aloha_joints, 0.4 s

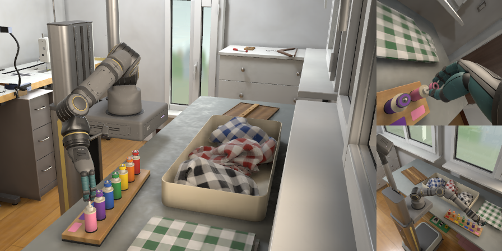R joints 58 65 -41 55 75 45 -61, 259 -608 120, 3 -4 -100, 62 -79 5, 13, tips 13 26 105, 20 52 105, 5 51 105. Torso joints 552. Base. Camera 724 -1328 580, -27 91 -32, 95 30 2
[1.014, 1.143, -0.714, 0.961, 1.314, 0.783, -1.066, 0.16, 0.013, 0.026, 0.105, 0.020, 0.052, 0.105, 0.005, 0.051, 0.105, 0.552, 0.000, 0.000, 0.000]

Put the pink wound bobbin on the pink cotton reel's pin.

[1.018, 1.159, -0.700, 0.961, 1.325, 0.765, -1.082, 0.00, 0.013, 0.034, 0.103, 0.019, 0.048, 0.104, 0.005, 0.046, 0.104, 0.552, 0.000, 0.000, 0.000]
